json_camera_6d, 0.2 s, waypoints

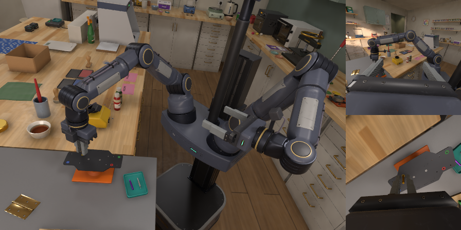R -330 127 793, -14 80 58, 91 34 -25, 15. L 132 6 640, -74 -42 52, 66 -34 67, 110. Camera 702, 14 -80 -59
{"right": {"position": [-0.330, 0.127, 0.793], "rotation": [0.398, -0.495, 0.772, 0.907, 0.341, -0.248], "gripper": 0.015}, "left": {"position": [0.132, 0.006, 0.640], "rotation": [0.110, -0.840, -0.531, 0.659, -0.339, 0.672], "gripper": 0.110}}

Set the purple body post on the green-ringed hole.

{"right": {"position": [-0.327, 0.113, 0.786], "rotation": [0.385, -0.500, 0.776, 0.912, 0.334, -0.237], "gripper": 0.027}, "left": {"position": [0.133, 0.006, 0.640], "rotation": [0.110, -0.841, -0.530, 0.659, -0.338, 0.672], "gripper": 0.110}}
